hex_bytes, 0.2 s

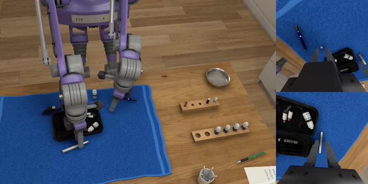R -139 905 468, -1 99 -14, 45 -12 -89, 24. L -26 905 633, -22 97 4, -18 0 -98, 24. Camera 946, 7 79 61, 100 -8 0

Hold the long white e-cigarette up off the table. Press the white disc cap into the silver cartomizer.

7FE7FE807800800800B3F800800800800800800B32
